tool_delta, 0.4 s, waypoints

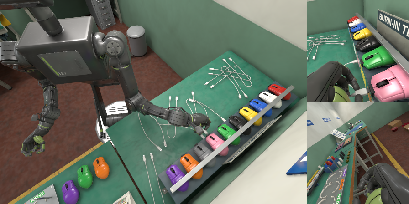R -632 748 123, 25 34 -91, -97 1 -26, 10, tips 17 29 106, 18 65 108, 7 43 74, -10 40 66, -21 40 59. L 220 753 237, 34 87 -36, -76 2 -65, 2, tips 17 -34 106, 18 -57 109, 7 -45 63, -10 -43 56, -22 -42 51. Base. Camera 855, -5 87 48, 100 5 0

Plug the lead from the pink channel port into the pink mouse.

R500500500500500500500t500500500i500500500m500500500r500500500l500500500 L502501502500500500498t502487493i503514491m500500500r500500500l500500500 B500500500
